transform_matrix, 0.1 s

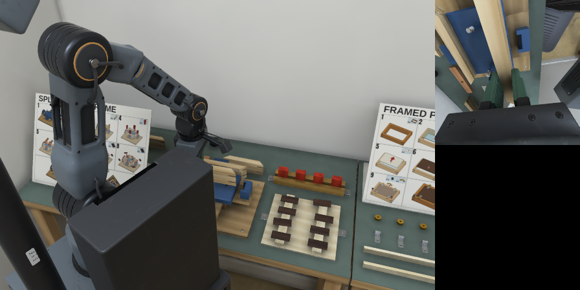R 60 -313 187, 0 -1 -100, -39 92 -1, 17. Base. Camera -544 239 882, 54 -58 -61, -75 -66 -4
matrix: -0.920 -0.392 0.001 0.060 -0.392 0.920 -0.007 -0.313 0.002 -0.007 -1.000 0.187; gripper: 0.017
base: 0.000 0.000 0.000

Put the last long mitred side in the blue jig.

matrix: -0.920 -0.393 0.000 0.058 -0.393 0.920 -0.003 -0.300 0.001 -0.002 -1.000 0.159; gripper: 0.000
base: 0.000 0.000 0.001
